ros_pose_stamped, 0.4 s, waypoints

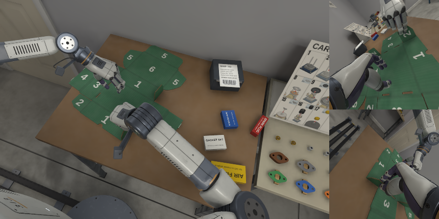R 429 -66 859, 18 -3 -98, 21 98 0, 0, tips 16 38 124, 23 51 126, 5 50 123, -10 41 56, -22 41 51. L 569 65 844, 0 -17 -98, -2 98 -17, 42, tips 15 -19 125, 24 -76 126, 7 -76 125, -10 -40 66, -22 -39 59. Camera 189 -283 1513, 47 16 -87, 34 -94 1
right_pose: {position: {x: 0.4290, y: -0.0657, z: 0.8592}, orientation: {x: 0.107, y: 0.990, z: -0.008, w: 0.090}}
right_gripper: {position: 0.0000}
right_thumb: {thumb_x: 0.0158, thumb_y: 0.0384, thumb_z: 0.1237}
right_index: {index_x: 0.0228, index_y: 0.0510, index_z: 0.1256}
right_middle: {middle_x: 0.0049, middle_y: 0.0505, middle_z: 0.1231}
right_ring: {ring_x: -0.0096, ring_y: 0.0411, ring_z: 0.0565}
right_little: {little_x: -0.0215, little_y: 0.0412, little_z: 0.0510}
left_pose: {position: {x: 0.5690, y: 0.0648, z: 0.8443}, orientation: {x: -0.011, y: 0.996, z: -0.088, w: 0.001}}
left_gripper: {position: 0.0417}
left_thumb: {thumb_x: 0.0151, thumb_y: -0.0189, thumb_z: 0.1245}
left_index: {index_x: 0.0236, index_y: -0.0756, index_z: 0.1256}
left_middle: {middle_x: 0.0069, middle_y: -0.0755, middle_z: 0.1253}
left_ring: {ring_x: -0.0100, ring_y: -0.0399, ring_z: 0.0665}
left_little: {little_x: -0.0216, little_y: -0.0392, little_z: 0.0594}

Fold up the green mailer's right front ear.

right_pose: {position: {x: 0.4302, y: -0.0962, z: 0.8562}, orientation: {x: 0.053, y: 0.995, z: -0.004, w: 0.090}}
right_thumb: {thumb_x: 0.0183, thumb_y: 0.0649, thumb_z: 0.1112}
right_index: {index_x: 0.0186, index_y: 0.0344, index_z: 0.1176}
right_middle: {middle_x: 0.0049, middle_y: 0.0430, middle_z: 0.1192}
right_ring: {ring_x: -0.0104, ring_y: 0.0425, ring_z: 0.0560}
right_little: {little_x: -0.0211, little_y: 0.0410, little_z: 0.0510}
left_pose: {position: {x: 0.6275, y: 0.1305, z: 0.8455}, orientation: {x: -0.041, y: 0.979, z: -0.199, w: 0.007}}
left_gripper: {position: 0.0430}
left_thumb: {thumb_x: 0.0152, thumb_y: -0.0177, thumb_z: 0.1246}
left_index: {index_x: 0.0236, index_y: -0.0761, index_z: 0.1256}
left_middle: {middle_x: 0.0060, middle_y: -0.0760, middle_z: 0.1255}
left_ring: {ring_x: -0.0101, ring_y: -0.0398, ring_z: 0.0665}
left_little: {little_x: -0.0213, little_y: -0.0393, little_z: 0.0588}
